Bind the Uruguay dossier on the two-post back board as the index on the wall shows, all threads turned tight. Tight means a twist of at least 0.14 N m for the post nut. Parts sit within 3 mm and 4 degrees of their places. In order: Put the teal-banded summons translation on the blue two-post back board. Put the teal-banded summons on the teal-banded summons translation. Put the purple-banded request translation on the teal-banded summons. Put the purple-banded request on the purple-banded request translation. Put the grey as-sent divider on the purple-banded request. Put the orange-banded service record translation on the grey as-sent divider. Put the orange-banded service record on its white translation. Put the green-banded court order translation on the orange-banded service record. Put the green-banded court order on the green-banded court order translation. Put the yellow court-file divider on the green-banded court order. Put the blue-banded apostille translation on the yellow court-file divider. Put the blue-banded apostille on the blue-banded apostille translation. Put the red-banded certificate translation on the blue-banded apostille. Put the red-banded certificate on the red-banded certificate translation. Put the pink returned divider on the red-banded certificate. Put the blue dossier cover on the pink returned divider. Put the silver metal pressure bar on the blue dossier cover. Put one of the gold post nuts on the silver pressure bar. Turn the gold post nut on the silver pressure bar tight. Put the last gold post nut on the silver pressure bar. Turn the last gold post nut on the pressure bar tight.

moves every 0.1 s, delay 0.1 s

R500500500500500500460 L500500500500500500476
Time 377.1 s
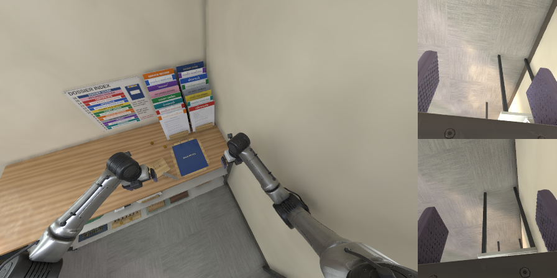C556 R537670329500600500593500536094e586651270 L433656298500600500593500537094e394617226 E479556

R493506502503500501460 L501498500500501501500
R482515504507500503460 L503494499500502501500
R467527507512500505500 L505488498501504503500
R455538511518500507460 L507482498502507504500
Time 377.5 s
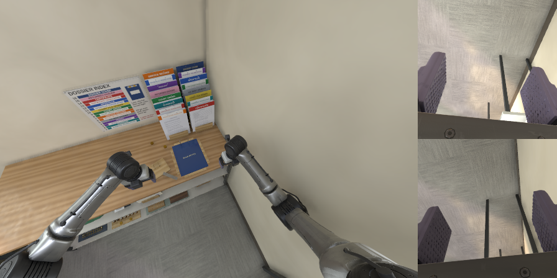C556 R532674330497600507593500536082e585652268 L434654297499600500594501535075e394617226 E479556

R449542513521499508460 L510475497502510506500
R450541513522498508460 L513469497502512507500e495478514
R460532513523495507460 L515466497502513508500e492466518
R475520512523489506500 L514465497502513508500e492461518
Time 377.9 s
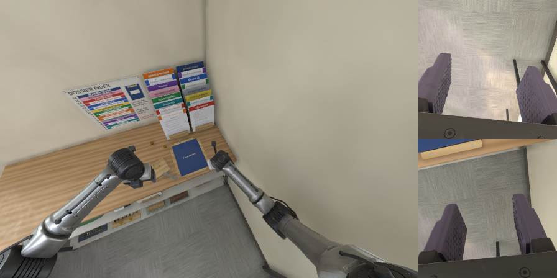C556 R511691336486592536592499538046e576655262 L439642296489599505598509520070e393611230 E479556

R487511509523484504500 L513469497502512507500e495462517
R492508506523482501500 L512474497502510506500e497467514
R491506499522481500500 L508480497501507504500e498475510
R490504495522480499500 L505487498501505503500e499482507
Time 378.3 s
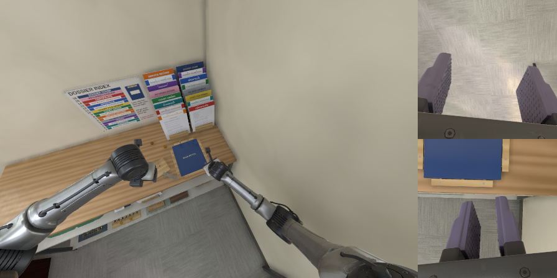C556 R505697339471576559581487556020e579657259 L444630295480597510598519504070e391596238 E479556

R489503489522480499500 L503493499e500489504
R487502485522481499500 L502497500
R485500480523481499500
R484498477523482498500
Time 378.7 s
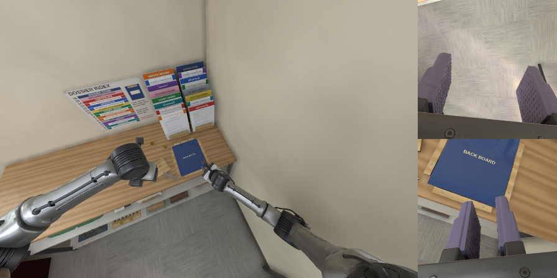C556 R499698334454555570562464570020e585658254 L445627294479597512598521501070e391591239 E479556

R483496472523483499500
R482494469523483500500 L499500500
R481492465524484501500
R481489462525485502500
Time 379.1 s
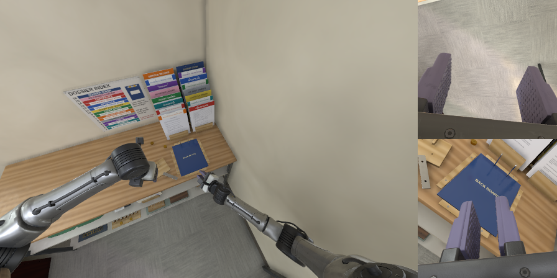C556 R493696323438534571545442568020e585660243 L445627294479597512598521501070e391591239 E479556

R481487458525486502500
R484484456526488503500
R486481454527491505500
R486478451527493507500
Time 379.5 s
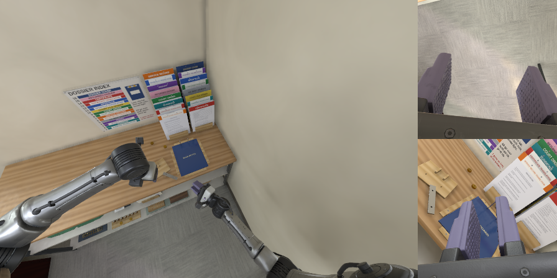C556 R484689303421502562534419547020e571663217 L445627295479597512598521501070e391591239 E479556

R489475450527494508500e480491463
R492472450528496509500e496494474
R495471449528499511500e504495480 L501500500500501500500
R497470448527502513500e508495483
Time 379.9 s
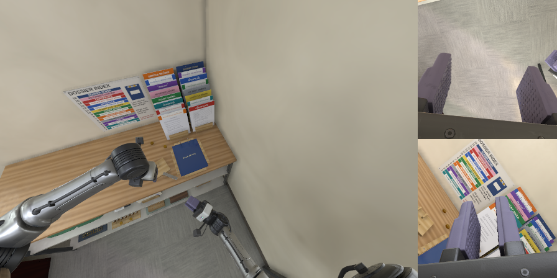C556 R480680284418474551540410519020e562659200 L445627294479597512598521501070e391591239 E479556

R501469448526505513500e510495485
R505469449524507513500e508495484
R507473456521507513500e506496487
R506480466516506511500e506498493
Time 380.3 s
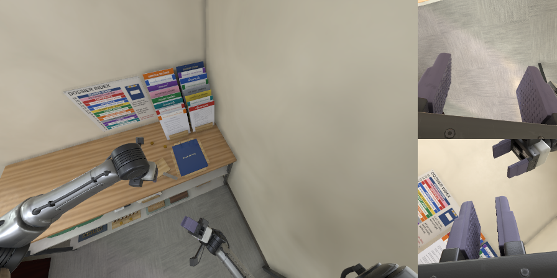C556 R481665259431439539557421478020e566656192 L445627294479597512598521500070e391591239 E479556

R505488480510504507500e505499498
Re503500500
R500499499
hold
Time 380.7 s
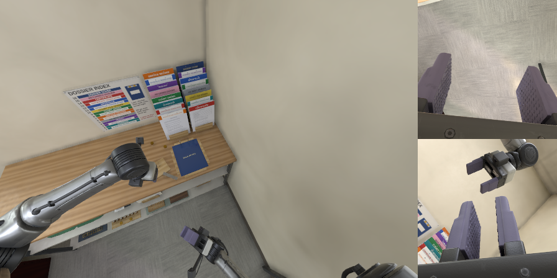C556 R483661251438429534562429466020e567656190 L445627294479597512598521500070e391591239 E479556

hold
Re503501504
Re508503508
hold
hold
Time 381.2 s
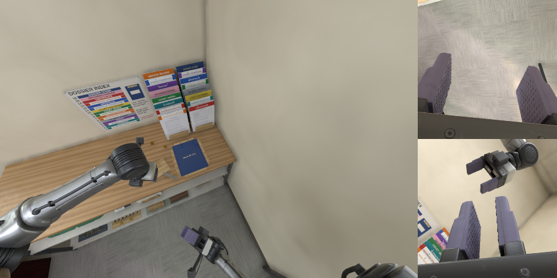C556 R483661251438429534562429466020e569656191 L445627294479597512598521500070e391591239 E479556

hold
hold
B504500497
B512500491
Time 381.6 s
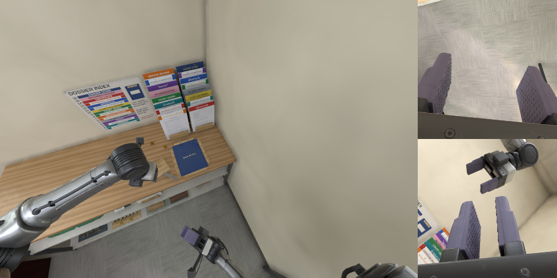C556 R483661251438429534562429466020e569657192 L445627294479597512598521500070e391591239 E479556

B520501485
B528501479
B535502474
B541503469
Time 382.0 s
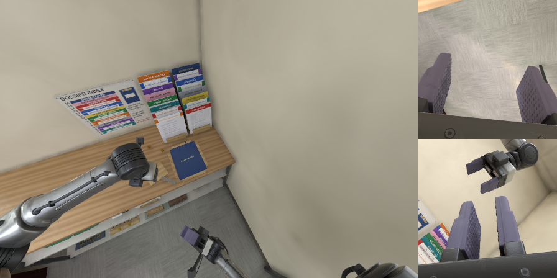C556 R474664253438429535562429465020e559660192 L437631297479597512598521499070e382594243 E479556

B548504465
B553506461
B558508457
B562511454
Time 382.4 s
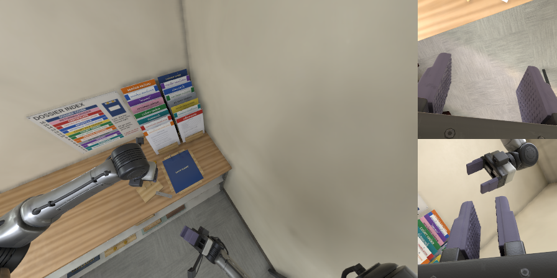C556 R478662250438429534562429466020e563657192 L441628293479597512598521500070e386591243 E479556

B566514452
B567516450
B568519449
L500500500 B568523449
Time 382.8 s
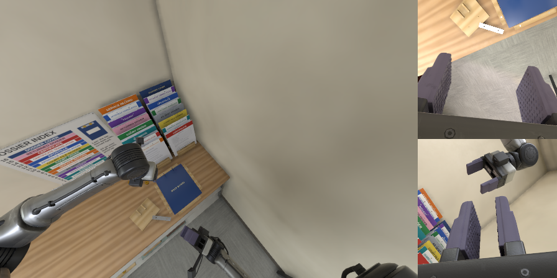C556 R477663254438429535562429465020e563659193 L441629298479597512598521498070e385593244 E479556

B566525450
B563526451
B560527452
B555528455
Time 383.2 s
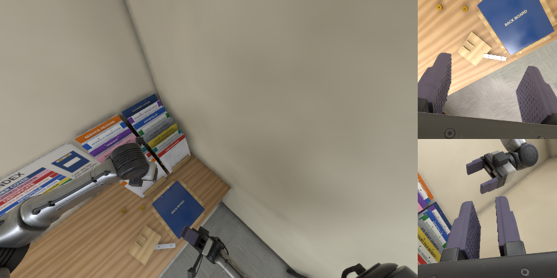C556 R477661251439429535561429464020e562657189 L441627295479597512598521497070e385591242 E479556

B550528458
B544527462
B539525466
B533522470
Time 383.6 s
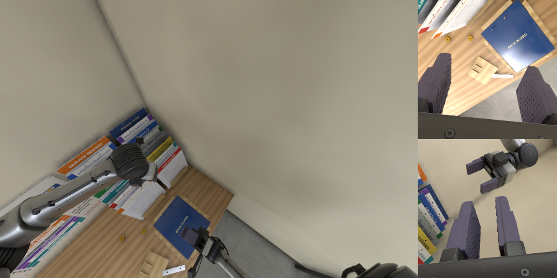C556 R477659253439429535561429465020e562655190 L441625297479597512598521497070e385588243 E479556

B526519475
B520515481
B513510487
B505505493
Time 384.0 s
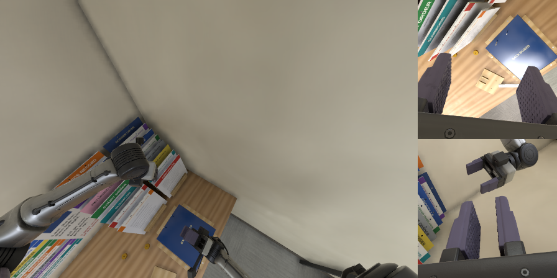C556 R476661253438429534562429466020e562657192 L439628296479597512598521499070e384591242 E479556

hold
hold
hold
hold
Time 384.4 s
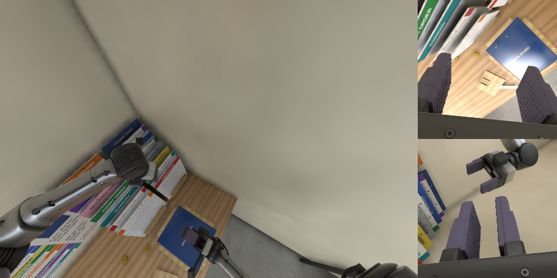C556 R476663249438429534562429466020e562658189 L439629293479597512598521500070e384592238 E479556

hold
hold
R500502500 L500502500
R500507500e500507500 L500507500e500507500
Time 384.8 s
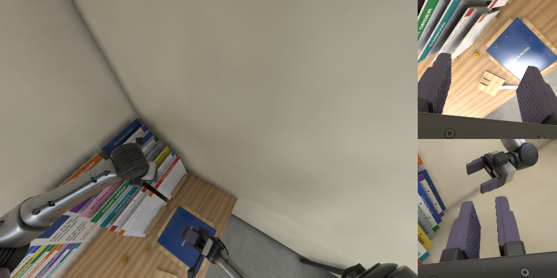C556 R476663250438429534562429466020e562659189 L439629293479597512598521500070e384592238 E479556

R500515500e500516500 L500515500e500515500
R500522500e500521500 L500522500e500522500
R500526500e499522502 L500526500e500524499
R500525500e499521501 L500525500e500523499
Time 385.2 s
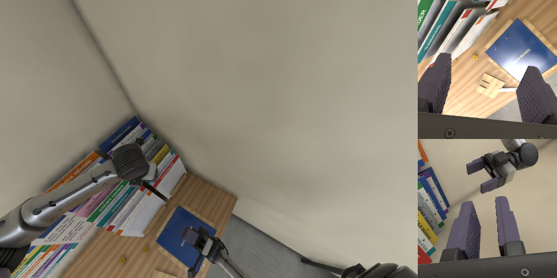C556 R474665249438429534562429466020e560658189 L437631292479597512598521499070e382592237 E479556

R500521500e500521500 L500521500e500521500
R500520500e500521500 L500520500e500521500
R500520500e500521500 L500520500e500520500
R500518500e501520499 L500518500e500519501
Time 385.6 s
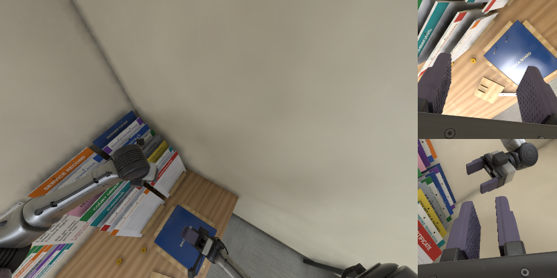C556 R475665251438429533562429466020e562659192 L438631294479597512598521500070e383593238 E479556

R500512500e502517497 L500512500e500515501
hold
hold
hold
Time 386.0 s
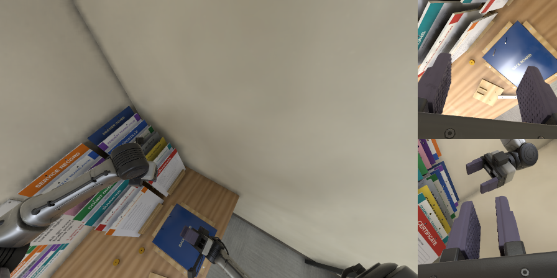C556 R478661252438429534562429466020e564657191 L441627295479597512598521499070e386591241 E479556

hold
hold
L500500500 E505500
E523502
E553505
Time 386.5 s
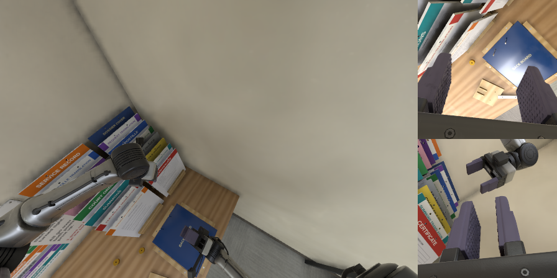C556 R478662252438429534562429466020e564657191 L441628295479597512598521499070e386591241 E479556

E587509
E617512
E637514
E644515
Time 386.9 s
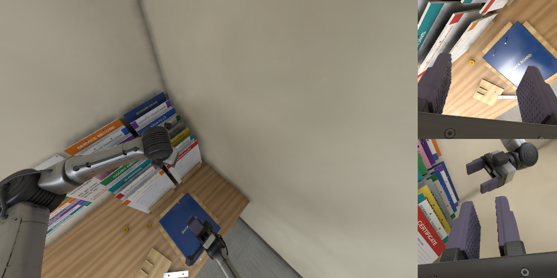C558 R483664255448429548552429452020e553659176 L458630306482597517595521476070e391593265 E497557

E638514
E620512
E590509
E554505
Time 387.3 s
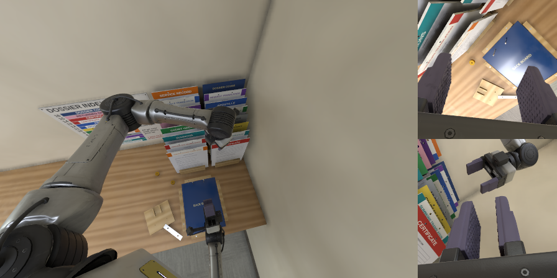C561 R500659265484429569516429431020e512654161 L507625322495597524565521427070e430588326 E531561

hold
hold
hold
hold
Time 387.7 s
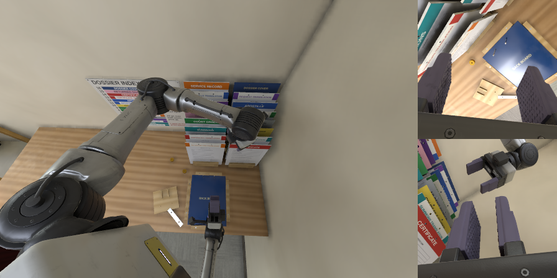C562 R506660263502429571498429429020e492655159 L528626316501597524544521413070e454589340 E542562

hold
hold
R504499501 L502503503499502500460
R508499502500501500500 L504507507497505500460
R510499502 L507512513495508501460
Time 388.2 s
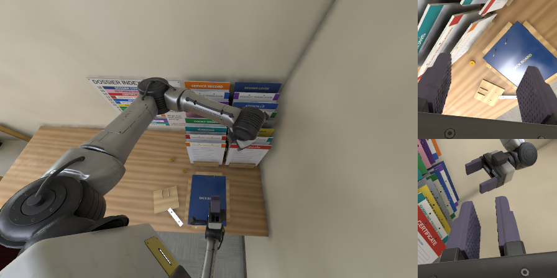C562 R508660263502429571497429429020e492656159 L529627317502597523542520411070e455590340 E542562

R508499502500501500500 L509515518493512502500
R505500501 L511519521491514502463
R502500500 L512520522491515501500
L511520522491515501500
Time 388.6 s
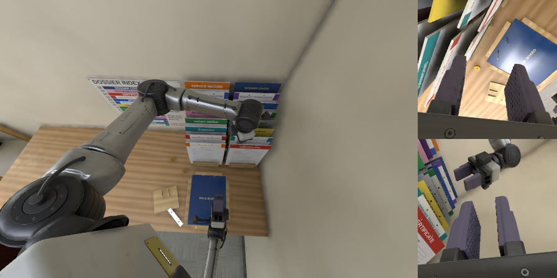C562 R510660264503429571497429429020e493656160 L533634325502599511524510404039e453591340 E542562

L511520522491515501500
L511521521491514501500
L510522518492513501500
L507524513495509501500
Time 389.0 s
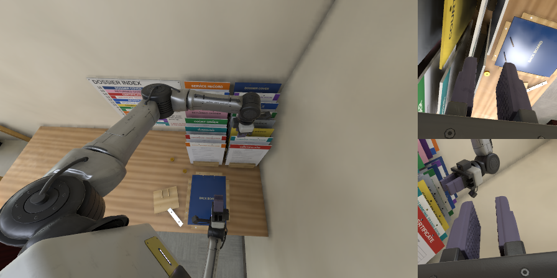C562 R510660264503429571497429429020e493656160 L538643334501600497503497400024e455594339 E542562

L504524507497506501500
R500500500 L502520502
L501513500
L500506500
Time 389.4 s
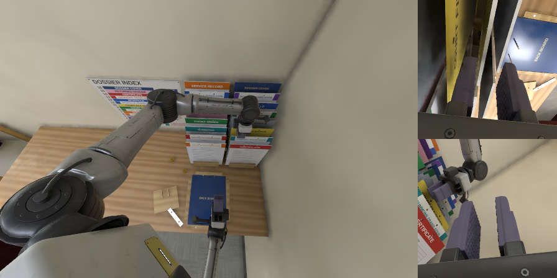C562 R510660264503429571497429429020e493656160 L540652336499600492495492400024e459598336 E542562

L500502500
hold
hold
L500503500
L500506500
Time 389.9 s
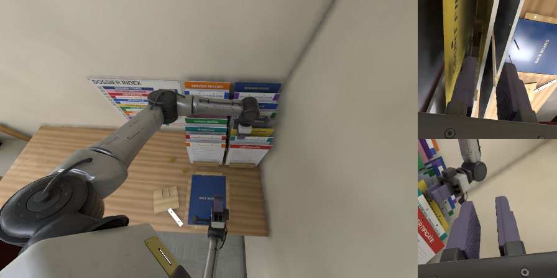C562 R510660264503429571497429429020e493656160 L540653336499600493495493400024e459599336 E542562

L500512499
L500516498
L499516498
L500514499500500500476
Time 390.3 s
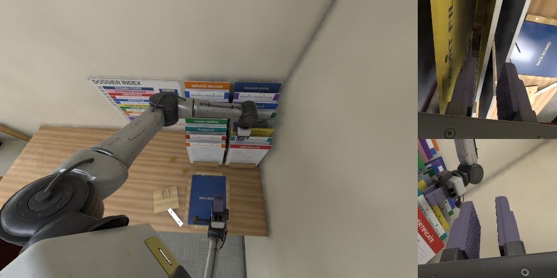C562 R510660264503429571497429429020e493656160 L540659336499600493495493400024e459602335 E542562

L500510500
L500505500
hold
hold
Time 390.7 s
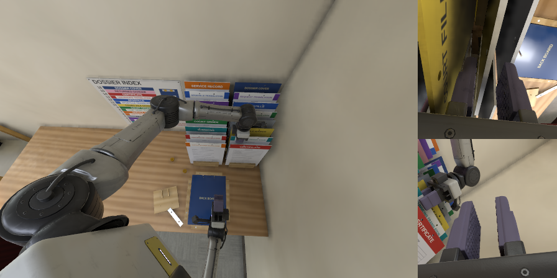C562 R510660264503429571497429429020e493656160 L540663336499600493495493400020e459604334 E542562

hold
hold
hold
L500492500e499493503
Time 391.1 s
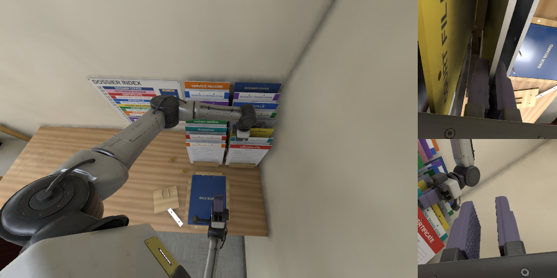C562 R510660264503429571497429429020e493656160 L540663336499600493495493400004e459604334 E542562

L500482500
L501467500501500499500
L500456500
L500448500501500499500
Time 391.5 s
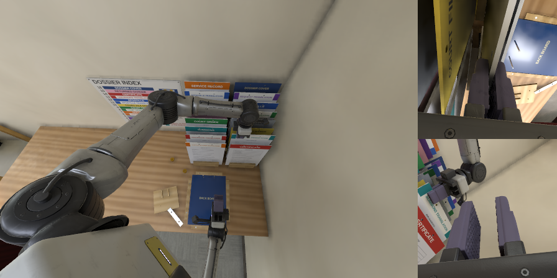C562 R510659264503429571497429429020e493656160 L540652335500600494495494400004e459600336 E542562

L501446499501500500500
L501445499501500500500e501473507
L500445500e501473506
L500445500501500499500e501474505
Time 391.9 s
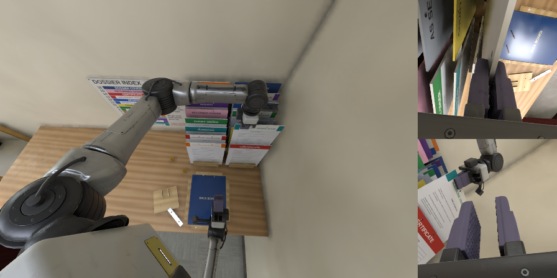C562 R510660264503429571497429429020e493656160 L540629335499600495495495400004e458589339 E542562

L501445499e503473504
L501446499501500500500e503471503
L500447499e504468502
L495455497499500499500e496468503
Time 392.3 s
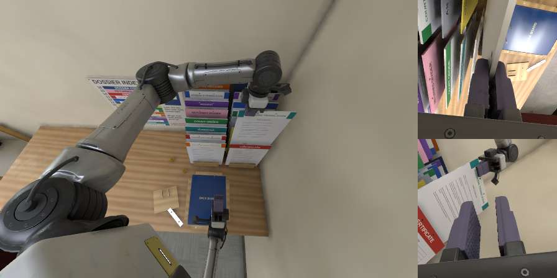C562 R510659264503429571497429429020e493656160 L540605335499600497495497400004e460577341 E542562

Re500500500 L489466495496500499500e489471503
L480485490491500500500e481485504
Re500500500 L473502485486500501500e472501505
L466513483483500501500
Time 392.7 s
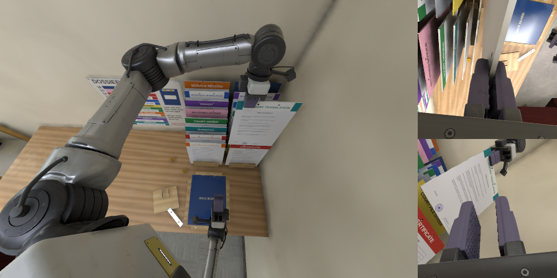C562 R511659264503429571496429429020e493656159 L533594331499599487495487401004e455565342 E542562

L464516482481500501500
L463519482481499501500
L464518481481499501500
L463518481481500501500
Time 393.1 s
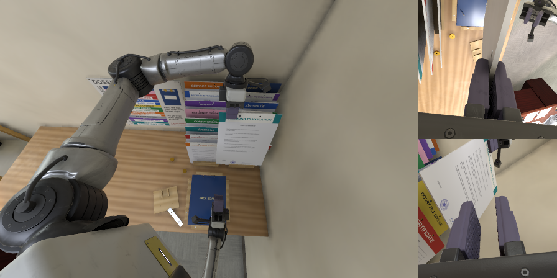C562 R510659264503429571497429429020e493656160 L518601324498592461496461408004e441573344 E542562

L464518482481500501500
L465516483482500500500
L468514484483500500500e466511494
L475511488487500501500
